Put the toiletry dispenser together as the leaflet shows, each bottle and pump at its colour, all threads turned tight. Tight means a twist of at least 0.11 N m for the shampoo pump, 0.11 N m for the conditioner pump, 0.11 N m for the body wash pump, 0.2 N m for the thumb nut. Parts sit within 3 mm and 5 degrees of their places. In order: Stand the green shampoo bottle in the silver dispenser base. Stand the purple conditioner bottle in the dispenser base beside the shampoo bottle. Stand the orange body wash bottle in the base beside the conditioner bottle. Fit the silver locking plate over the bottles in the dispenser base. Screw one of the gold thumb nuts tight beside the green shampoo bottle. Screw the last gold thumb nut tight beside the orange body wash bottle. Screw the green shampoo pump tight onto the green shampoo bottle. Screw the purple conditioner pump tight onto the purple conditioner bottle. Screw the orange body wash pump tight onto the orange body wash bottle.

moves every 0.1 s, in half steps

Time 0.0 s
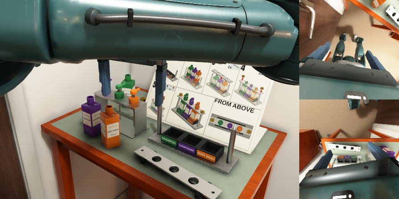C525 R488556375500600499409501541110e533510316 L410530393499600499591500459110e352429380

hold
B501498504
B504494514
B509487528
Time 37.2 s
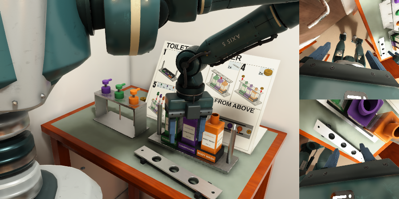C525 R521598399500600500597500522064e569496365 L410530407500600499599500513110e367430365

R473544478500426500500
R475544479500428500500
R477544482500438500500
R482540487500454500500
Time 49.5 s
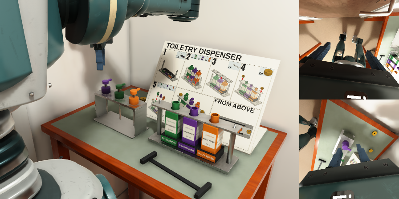C525 R456574482500600500491501600046e520515440 L377530380500600499580500560110e360430322

R510540598502420501500
R518548596502418501500
R521548599502416501500
R521548599503420499500
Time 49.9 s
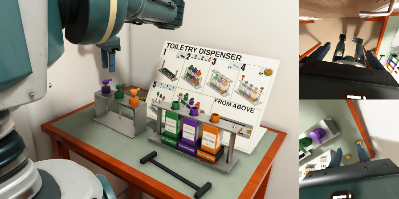C525 R460584503500600499436501577046e510521446 L377530380500600499580500560110e360430322

R515560588503436499500
R511574574504456500500
R506590552502478501500
R504598529
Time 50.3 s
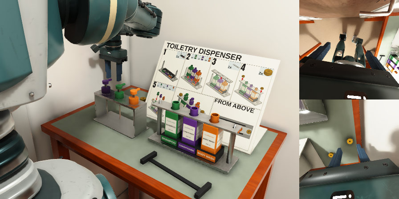C525 R462601516499600499418500557046e495528450 L377530380500600499580500560110e360430322

R501582512503498499500
R500556504
R499528502
hold
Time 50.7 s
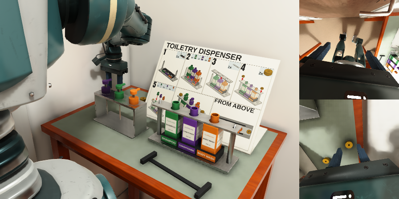C525 R462611517500600500417500556046e487533451 L377530380500600499580500560110e360430322

R500502500
hold
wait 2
R500520500
R500540500
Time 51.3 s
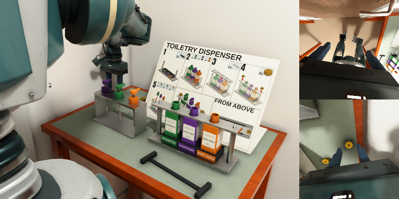C525 R462613517500600500417500556046e487534450 L377530380500600499580500560110e360430322

R498544499
R498534499
R501518498
hold
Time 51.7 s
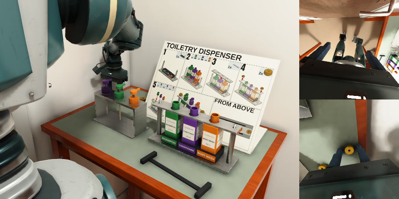C525 R462620517500600500417500556046e481537450 L377530380500600499580500560110e360430322

hold
hold
R500500500500500500475
hold
hold
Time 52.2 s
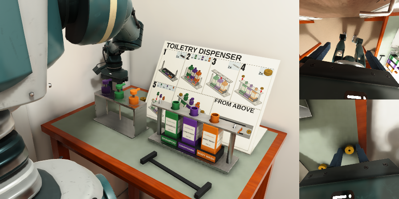C525 R462620517500600500417500556037e481537450 L377530380500600499580500560110e360430322

hold
hold
hold
hold
R500500500500500500493
R500500500500500500504
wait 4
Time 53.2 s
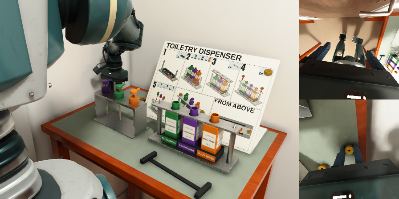C525 R462620517500600500417500556026e481537450 L377530380500600499580500560110e360430322

R502466496
R508432488
R524422469500494500500
R534432448500488500500
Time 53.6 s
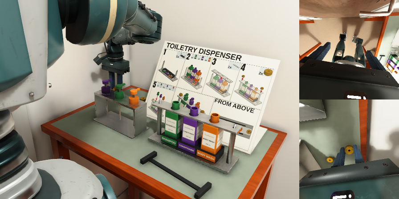C525 R465607512500600501415500553026e495532449 L377530380500600499580500560110e360430322

R544442432500480500500
R553452423497476501500
R559460424497474501500
R563466426498472499500
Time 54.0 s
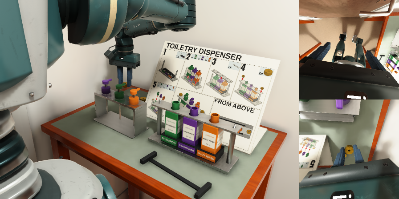C525 R477597496500600500407500538026e517521441 L377530380500600499580500560110e360430322

R566468428500472500500
R568470429500472500500
R567470426498472499500
R562470423498472499500
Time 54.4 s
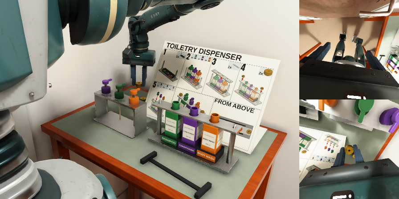C525 R491590480500600500401500517026e532504429 L377530380500600499580500560110e360430322

R553472419500472500500
R547472414499474502500e531426437
R542474409498474499500e525430434
R536476408498474499500
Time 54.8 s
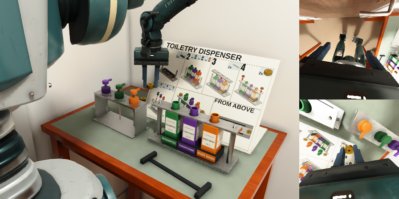C525 R501584461500600500400500497026e538487416 L377530380500600499580500560110e360430322

R532480407498480499500
R529484409
R523496425500498500500
R517508448
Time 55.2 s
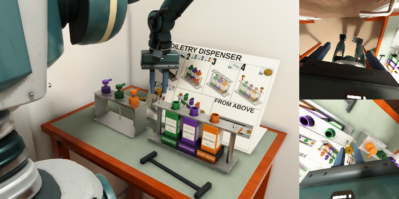C525 R506582443500600500400500490026e539474403 L377530380500600499580500560110e360430322

R508510475
hold
hold
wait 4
R500502500
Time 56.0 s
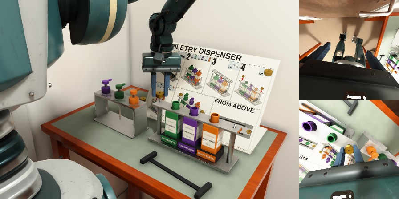C525 R507583442500600500400500490026e539473402 L377530380500600499580500560110e360430322

R503506499498500499500
R504510500
R502512501
R500512500
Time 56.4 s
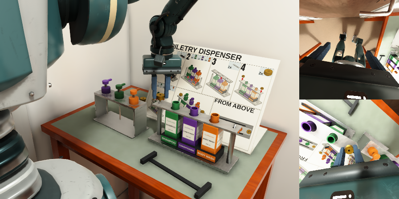C525 R507585442500600499400500490026e539474404 L377530380500600499580500560110e360430322

R500510500
R500510500
R500512500
R500510500
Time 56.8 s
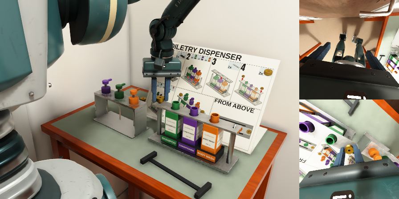C525 R507587441500600499400500490026e539475405 L377530380500600499580500560110e360430322

R500500500
hold
hold
hold
